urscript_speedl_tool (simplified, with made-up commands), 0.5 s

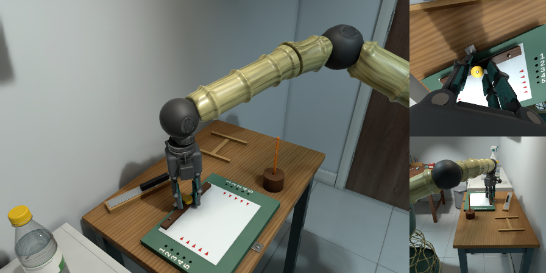R -65 542 573, 1 100 0, 98 -1 22, 33. Base. Camera 1375, -2 53 85, 100 4 0

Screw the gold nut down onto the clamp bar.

speedl(in_tool([0.000, 0.000, -0.001, 0.00, 0.00, -1.93]), a=5)
rq_move(180)
set_base([0.000, 0.000, 0.000])
